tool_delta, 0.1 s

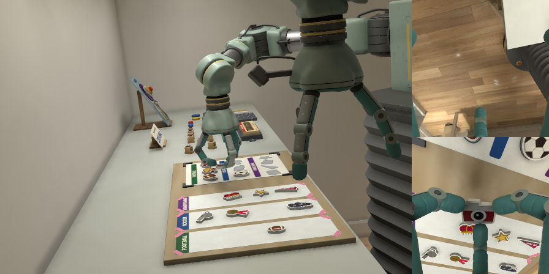R 6 361 1254, -1 100 0, 99 1 -17, 33, tips 0 -27 132, 20 11 131, -20 12 131. L 150 194 679, 0 100 0, -33 0 95, 142, tips 0 82 147, 71 -41 147, -71 -41 147. Base. Camera 1251, -3 22 98, 99 11 0

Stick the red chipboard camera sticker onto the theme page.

R574533490499500458485t500504499i494497497m506496497 L500500500 B500500500
